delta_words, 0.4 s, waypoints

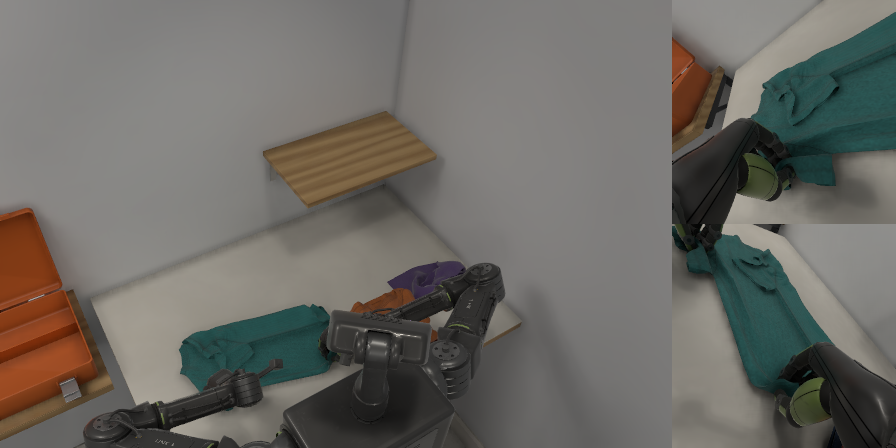R 56 1415 942, -1 100 0, -82 0 57, 4, tips 16 43 120, 21 59 124, 4 64 124, -12 63 122, -28 64 109. L -203 1414 812, 0 100 1, 69 1 -72, 0, tips 17 -42 122, 21 -58 125, 4 -57 124, -13 -54 121, -28 -56 109. Base. Camera 1429, 3 70 72, 100 -5 0

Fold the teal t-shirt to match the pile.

R down 2 tipaway 0 close 4t500507498i500494499m500496500r500496500l500497500 L down 4 tipaway 0t501488495i500508497m500502499r500500500l500500500 B499501500
